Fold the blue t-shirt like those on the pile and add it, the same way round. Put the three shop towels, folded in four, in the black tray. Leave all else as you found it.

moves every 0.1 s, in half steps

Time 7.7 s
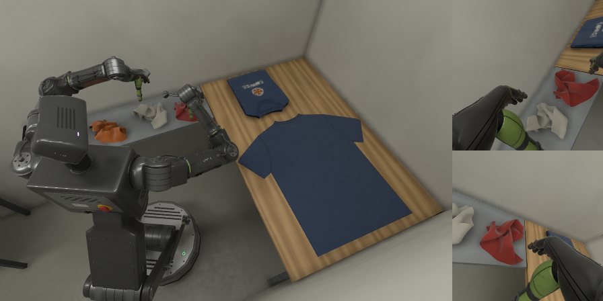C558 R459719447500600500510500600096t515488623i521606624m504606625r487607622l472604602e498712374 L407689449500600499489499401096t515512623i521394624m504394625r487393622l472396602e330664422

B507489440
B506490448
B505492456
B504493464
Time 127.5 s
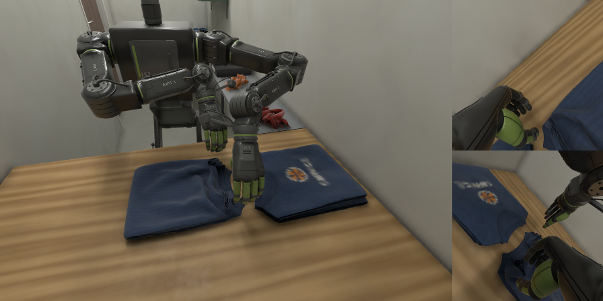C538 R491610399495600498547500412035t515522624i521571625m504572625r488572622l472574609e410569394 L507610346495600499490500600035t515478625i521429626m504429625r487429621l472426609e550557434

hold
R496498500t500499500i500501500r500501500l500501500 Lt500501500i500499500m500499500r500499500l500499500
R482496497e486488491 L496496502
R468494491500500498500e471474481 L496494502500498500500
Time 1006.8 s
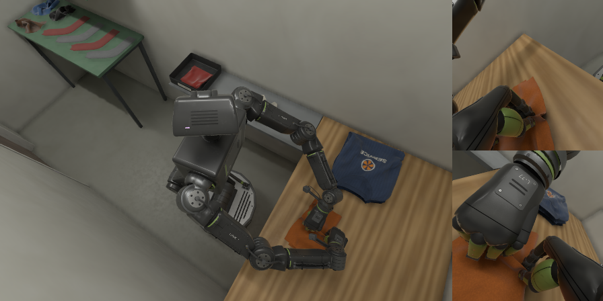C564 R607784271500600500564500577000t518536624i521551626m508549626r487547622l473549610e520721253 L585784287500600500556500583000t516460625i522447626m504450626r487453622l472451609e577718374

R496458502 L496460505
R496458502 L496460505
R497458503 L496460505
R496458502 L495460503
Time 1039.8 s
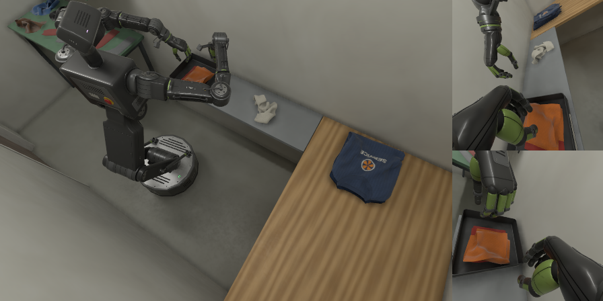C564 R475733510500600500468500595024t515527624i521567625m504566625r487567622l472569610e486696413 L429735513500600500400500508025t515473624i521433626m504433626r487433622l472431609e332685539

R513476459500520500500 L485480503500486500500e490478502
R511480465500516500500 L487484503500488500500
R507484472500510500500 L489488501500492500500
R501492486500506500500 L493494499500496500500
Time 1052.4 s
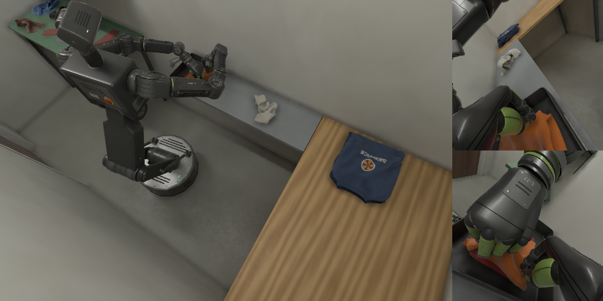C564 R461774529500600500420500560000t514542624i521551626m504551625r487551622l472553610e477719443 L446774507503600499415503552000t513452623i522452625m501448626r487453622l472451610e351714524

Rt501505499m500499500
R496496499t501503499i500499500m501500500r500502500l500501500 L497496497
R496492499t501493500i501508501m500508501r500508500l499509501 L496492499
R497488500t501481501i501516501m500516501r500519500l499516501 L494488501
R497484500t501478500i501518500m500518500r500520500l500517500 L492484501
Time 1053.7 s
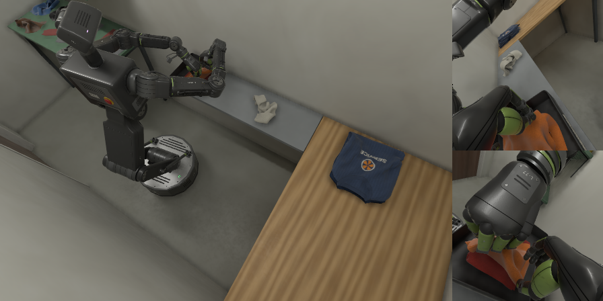C564 R460767530500600500420500560038t515520624i521573625m504573625r487573622l472575609e478717443 L443766508501600500414501552000t513452623i522452625m501448626r487453622l472451610e348709528

R497490500
L497494497
hold
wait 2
R497500497
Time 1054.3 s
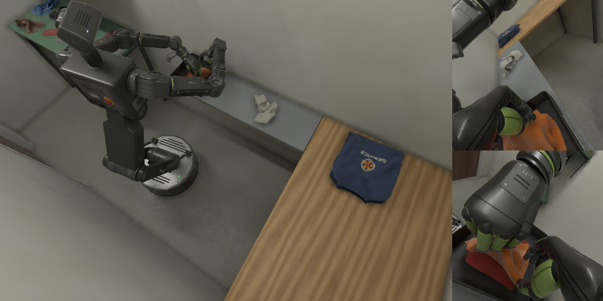C564 R460766530500600500420500560038t515520624i521573625m504573625r487573622l472575609e478716444 L442765508500600499414500552000t513452622i522452625m501448626r487453622l472451610e348708528

R497504497502500501500
R498508496503500503500
R500508497505500504500
R498510496
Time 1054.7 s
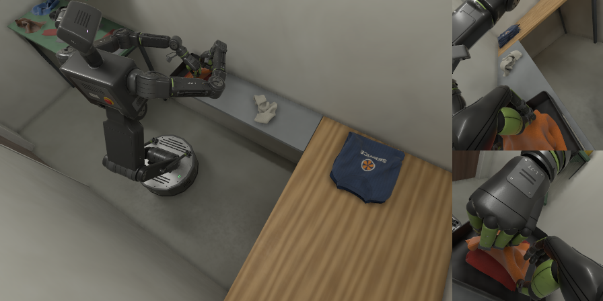C564 R460768530497600502420497560038t515520624i521573625m504573625r487573622l472575609e478717442 L442765508500600499414500552000t513452622i522452625m501448626r487453622l472451610e348708528

R498510496503500503500
R500508497503500503500
R500508497503500503500
R497510497502500504500
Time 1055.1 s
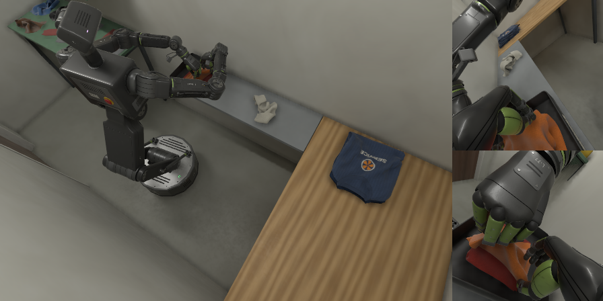C564 R460771529495600504420494560038t515520624i521573625m504573625r487573622l472575609e477719441 L442765508500600499414500552000t513452622i522452625m501448626r487453622l472451610e348708528

R497510497502500504500
R497508497503500503500
R497508497503500503500
R498508496503500503500
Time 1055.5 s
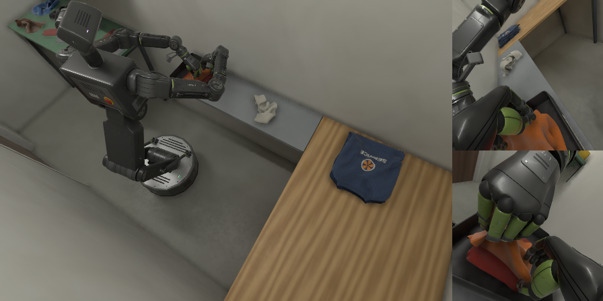C564 R460773529493600506420491560038t515520624i521573625m504573625r487573622l472575609e477720441 L442765508500600499414500552000t513452622i522452625m501448626r487453622l472451610e348708528

R497508497503502503500
R498510499503502503500
R498510499503500503500
R497508497
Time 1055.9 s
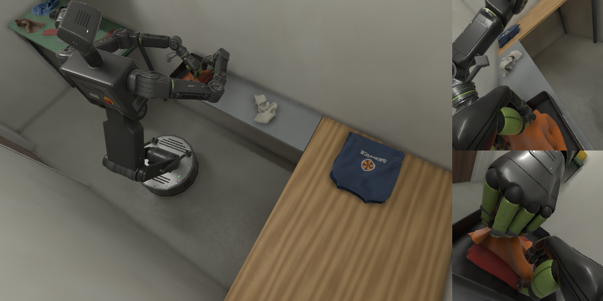C564 R460776529491599508421488560038t515520624i521573625m504573625r487573622l472575609e476722440 L442765508500600499414500552000t513452622i522452625m501448626r487453622l472451610e348708528

R497508497502500501500
R497510497502500504500
R497510497
R496508499502500501500
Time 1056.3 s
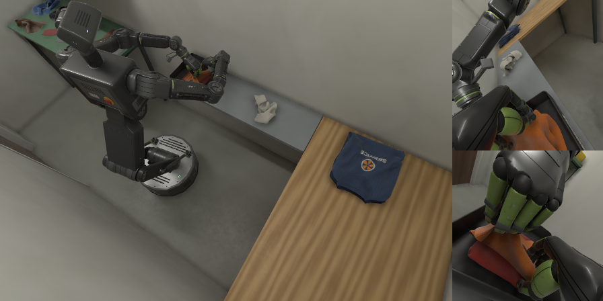C564 R460778529489599509421486560038t515520624i521573625m504573625r487573622l472575609e476724439 L442765508500600499414500552000t513452622i522452625m501448626r487453622l472451610e348708528

R497508500503500503500
R497508500
R497508497502500501500
R497508497502500501500
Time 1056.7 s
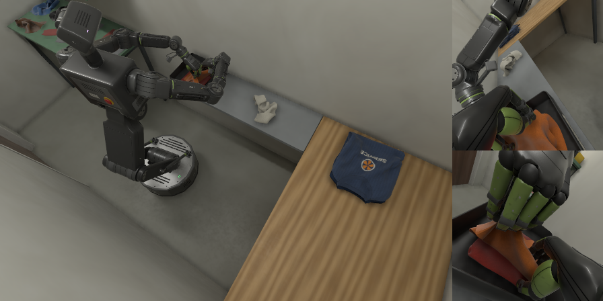C564 R459781529487599510422483560038t515520624i521573625m504573625r487573622l472575609e475725439 L442765508500600499414500552000t513452622i522452625m501448626r487453622l472451610e348708528

R498508499502500501500
hold
hold
hold
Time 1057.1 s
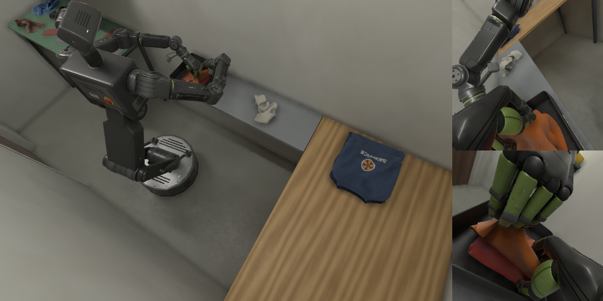C564 R459782529486598511422483560038t515520624i521573625m504573625r487573622l472575609e474726439 L442765508500600499414500552000t513452622i522452625m501448626r487453622l472451610e348708528

hold
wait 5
R496496499t500506500i500496500m500495500r500494500l500494500
R496494499498500499500
R497492500498500496500t500506500i500496500m500495500r500494500l500495500
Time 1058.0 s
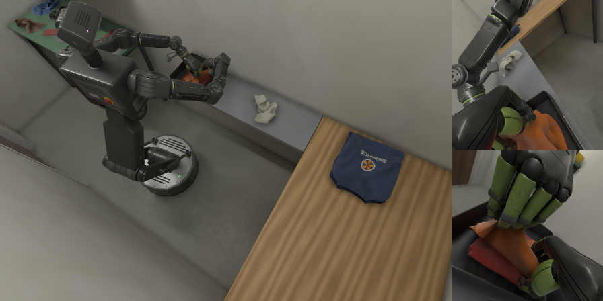C564 R459781529487599510422484560029t515525625i521570625m504569625r487568622l472570609e474725440 L442765508500600499414500552000t513452622i522452625m501448626r487453622l472451610e348708528

R497492500497498495500t500505500i500496500m500495500r500494500l500495500e504488508
R496492499497498495500t500505500i500496500m500495500r500494500l500495500
R497490500495500496500t500505500i500496500m500495500r500494500l500495500
R497492500495500496500t500504500i500496500m500495500r500494500l500495500
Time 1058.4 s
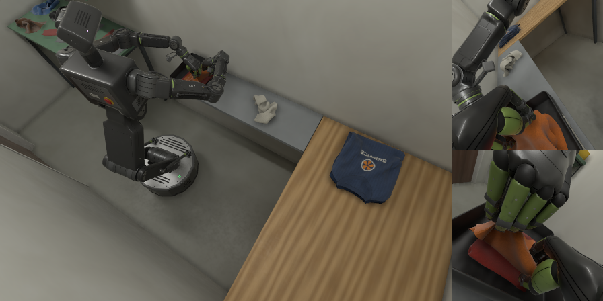C564 R459780529490599507421488560017t515531625i521565625m504563625r487561622l472564609e475723441 L442765508500600499414500552000t513452622i522452625m501448626r487453622l472451610e348708528

R496494499t500505500i500496500m500495500r500494500l500495500
Rt500505500i500495500m500495500r500494499l500495500
Rt500505500i500495500m500495500r500494499l500495500
R498496499t500505500i500495500m500495500r500494500l501495500
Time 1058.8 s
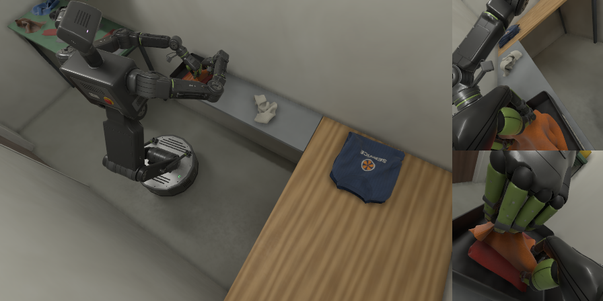C564 R459780529491599506420489560006t515537625i521559625m504556625r487553621l472557609e475723441 L442765508500600499414500552000t513452622i522452625m501448626r487453622l472451610e348708528

Rt500505500i500495500m500495500r501495500l501495500
Rt500506500i500495500m500495500r501495500l500495500
Rt500507500i500494500m500494500l500495500
Rt500508499i500493499m500493499r500498500l500495500
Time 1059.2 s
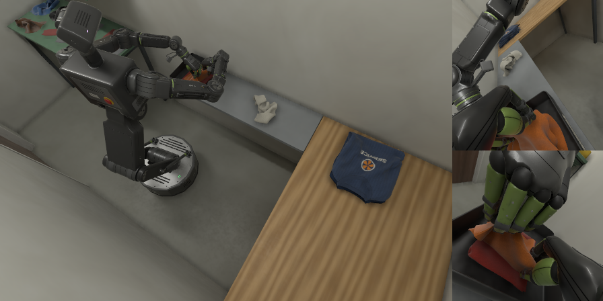C564 R459780529491599506421489560001t515538626i522556627m503553627r488547622l472551609e475723441 L442765508500600499414500552000t513452622i522452625m501448626r487453622l472451610e348708528

Rt500504498i499491498
Rt501514496i499491497m501493497
Rt502528490i498484494m501490495
Rt504541482i498479491m502487493
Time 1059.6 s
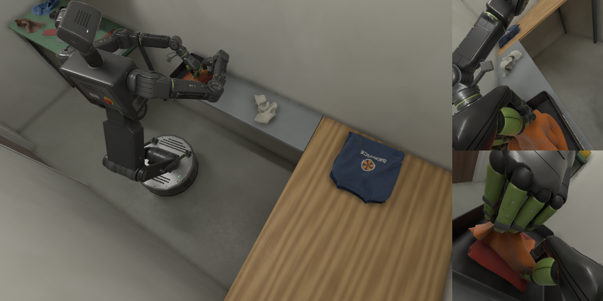C564 R459780529491599506420489560000t515538626i521554627m503552627r488547622l472548609e475723441 L442765508500600499414500552000t513452622i522452625m501448626r487453622l472451610e348708528

Rt505544479i497476489m502485492
hold
hold
hold
R497494500500500497500 L497498500
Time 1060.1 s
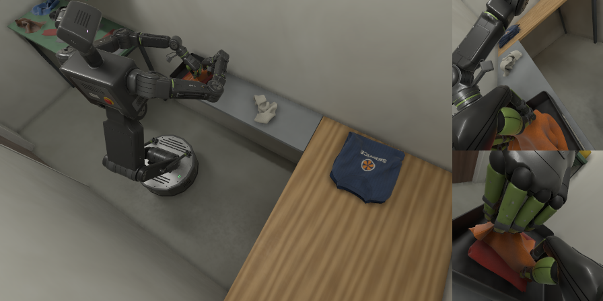C564 R459780529491599506420489560000t516539626i522554627m505553628r488547622l472548609e475723441 L442765508500600499414500552000t513452622i522452625m501448626r487453622l472451610e348708528

R497492500498500496500 L497500500503500500500
R496486502497500495500 L498502499
R494482501497502495500
R493480502495502493500 L498502499
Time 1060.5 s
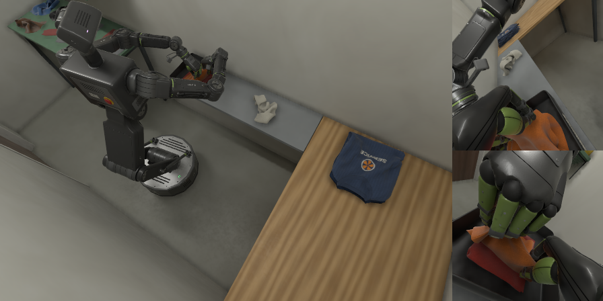C564 R459777530494600505420493560000t516539626i522554627m505553628r488547622l472548609e476721442 L442765508500600500414500552000t513452622i522452625m501448626r487453622l472451610e348709528

R495482503495500493500 L498504499
R493482505495500493500 L498504499
R495482503497500495500 L497502500
R496484502497500495500 L497502500
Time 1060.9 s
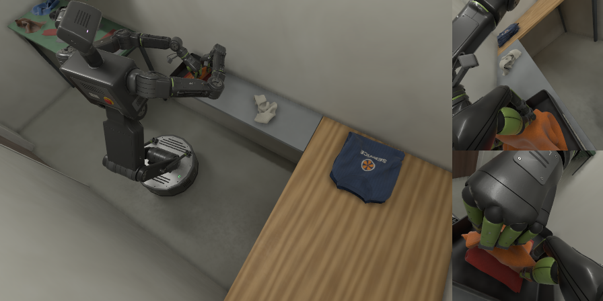C564 R458774531499600501420498561000t516539626i522554627m505553628r488547622l472548609e476719443 L443767508500600500414500552000t513452622i522452625m501448626r487453622l472451610e348709528

R496490499
R496492499498500499500
hold
hold
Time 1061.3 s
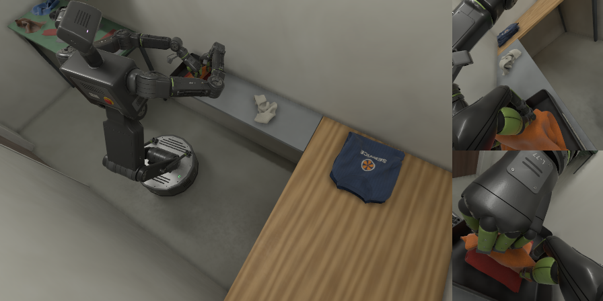C564 R458773531500600500420500561000t516539626i522554627m505553628r488547622l472548609e477719444 L443767508500600500414500552000t513452622i522452625m501448626r487453622l472451610e348709528

R497498500
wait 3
Lt506473486i496516492m504510495r500499500l500499500
Lt504489494i498505497m503502497r500492500l499493501
Lt502513501i499489500m501490499r500486501l499482501
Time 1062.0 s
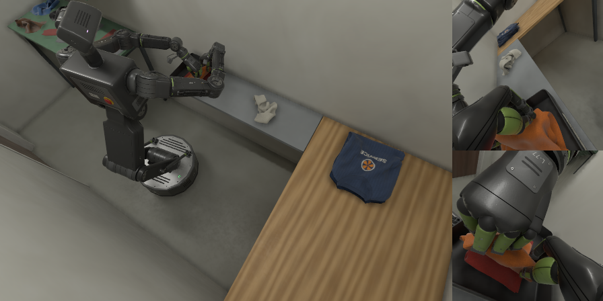C564 R458773531500600500420500561000t516539626i522554627m505553628r488547622l472548609e477719444 L443767508500600500414500552000t515451622i523448626m503446626r487448622l472446610e348709528

Lt501524502i499483501m501488499r499481500l500481500
Lt501526502m501486499r501486500l501489499
Lt500515501i499489500m501490500r501492499l501494499
Lt500504500m500495500r501496499l500496499
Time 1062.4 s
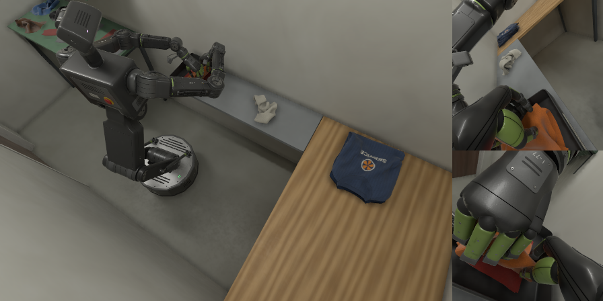C564 R458773531500600500420500561000t516539626i522554627m505553628r488547622l472548609e477719444 L443767508500600500414500552030t515477624i521432626m504431625r488432622l472430610e348709528

Lr500498500
Ll500499500
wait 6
R496490499 L493490497500496500500e498488506
R493482499 L488482493500494500500
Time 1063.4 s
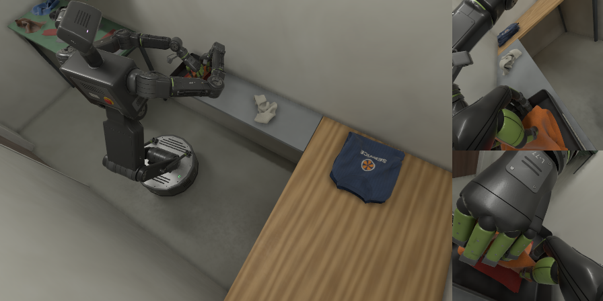C564 R458773531500600500420500561000t516539626i522554627m505553628r488547622l472548609e477719444 L443767508500600500414500551031t515476624i521431625m504430625r488430622l472428609e348708528

R492472501 L482474491500490500500
R489468501 L476470488500486500500
R487462500 L472470490500484497500
R486458501 L470474489498482496500
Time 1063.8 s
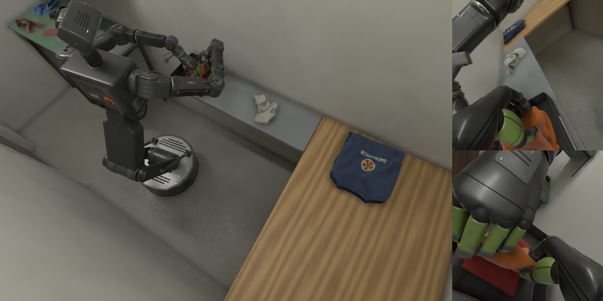C564 R457767531500600500420501560000t516539626i522554627m505553628r488547622l472548609e477717444 L439762506500600501410500544031t515476624i521431625m504430625r488430622l472428609e343704533

R486458501500502500500 L466478491496480492500
R486460501500504500500 L462482493496480489500
R486458501500504500500 L459486493497480487500
R486458501500504500500e506480502 L458486494497480487500
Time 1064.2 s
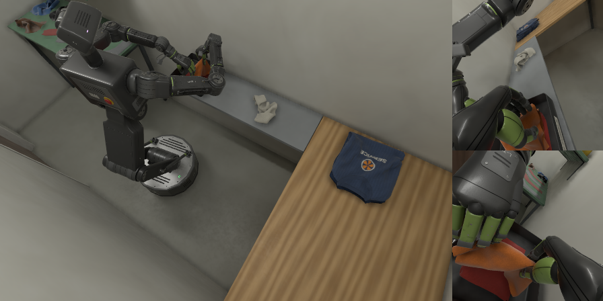C564 R454758532500600500422500562000t516539626i522554627m505553628r488547622l472548609e478714445 L431757505508600499404508528031t515476624i521431625m504430625r488430622l472428609e333703537

R486458499500504500500 L458488494497480487500
R487458500500506500500 L458488494497480487500
R487458500 L458490497497480487500
R488456498500504500500 L460490501497478487500
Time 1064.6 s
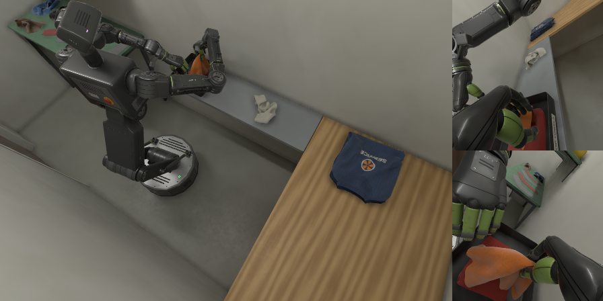C564 R452749532500600500424500565000t516539626i522554627m505553628r488547622l472548609e480710445 L423755504518598499402518513031t515476624i521431625m504430625r488430622l472428609e321707539

R490456497500504500500 L466492504497478487500
R491456498500504500500 L469492506497480487500e460526496
R493456497500506500500 L474494510499486489500
R494456495500508500500 L477494510500490490500
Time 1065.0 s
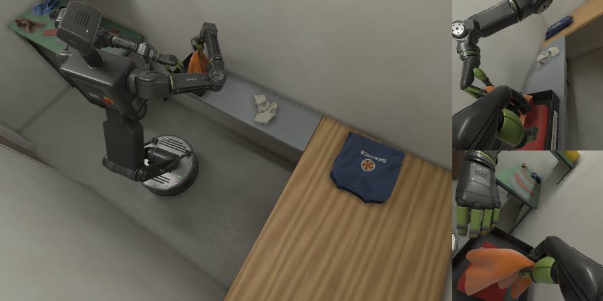C564 R450740532500600500426500568000t516539626i522554627m505553628r488547622l472548609e481707445 L417753506527596501404527499031t515476624i521431625m504430625r488430622l472428609e311713539

R497454495500508500500 L478496508500494490500
R497454495500508500500 L478496508502494488500
R495452496500508500500 L480496509502494488500
R494454498500508500500 L480496509500496490500
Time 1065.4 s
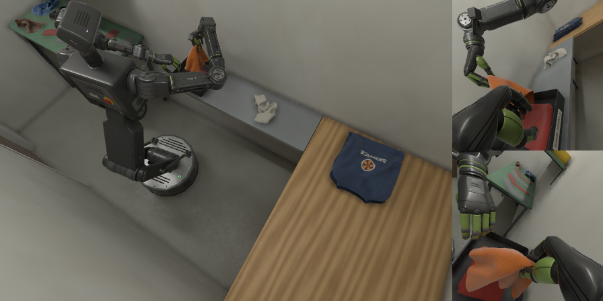C564 R450731531500600500431500572000t516539626i522554627m505553628r488547622l472548609e482704445 L413753508535594503406535494031t515476624i521431625m504430625r488430622l472428609e303718537

R495456496500506500500 L482498509500496490500
R495460496500506500500 L485498509500496490500
R497466497 L489498504499496492500
R497474497500504500500 L490498502499496494500
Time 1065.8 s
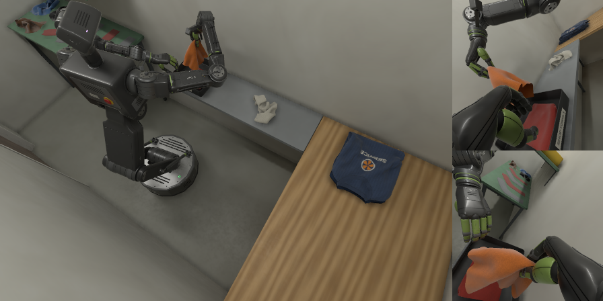C564 R449723530500600500434500575000t516539626i522554627m505553628r488547622l472548609e482701445 L410752510541591504409541491031t515476624i521431625m504430625r488430622l472428609e297721535

hold
L496498499501500498500
hold
hold
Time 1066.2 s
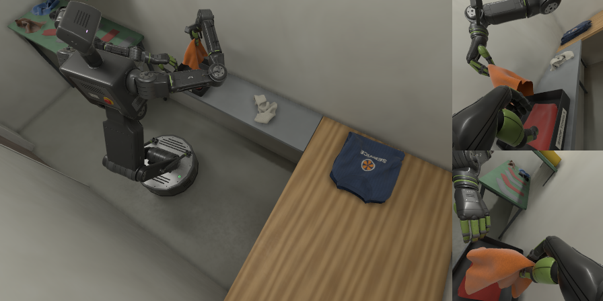C564 R449721530500600500435500576000t515539626i522554627m505553628r488547622l472548609e482700446 L410752510542591504410542491031t515476624i521431625m504430625r488430622l472428609e296722534

hold
hold
hold
hold
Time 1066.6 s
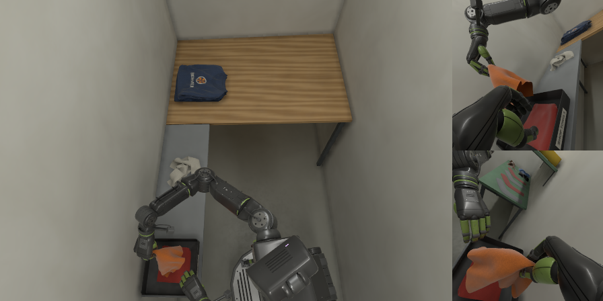C563 R405802285500600500471500404000t516539626i522554627m505553628r488547622l472548609e459781358 L443833262474591533556542429031t515476624i521431625m504430625r488430622l472428609e483803153

hold
hold
hold
R504488499 L500488494497500499500
